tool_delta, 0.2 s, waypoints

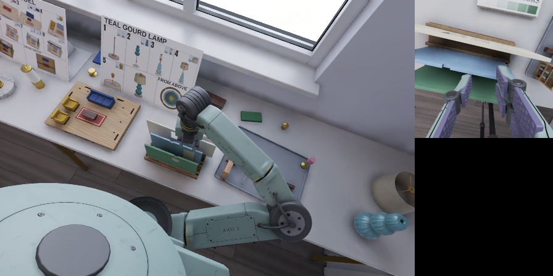R 25 737 329, -1 100 1, 99 1 -13, 34. Base. Camera 911, 11 90 43, 99 -12 0

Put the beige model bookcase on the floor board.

R488557500500500517500
